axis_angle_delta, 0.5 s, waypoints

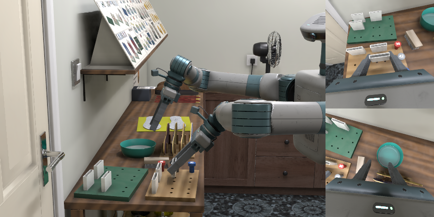R 634 -283 948, 42 -7 -91, -16 -99 0, 64. L 612 -2 873, 66 -20 -73, -29 -96 0, 68. Base. Camera 931 1588 1446, -17 -96 -22, -98 18 -1

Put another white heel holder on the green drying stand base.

right position: 0.0 0.0 0.0; rotation: -0.64 -0.59 0.49 0.1
left position: 10.1 -3.0 5.0; rotation: 0.21 0.15 -0.96 2.4; gripper: 5.8
base: 0.0 0.0 0.0
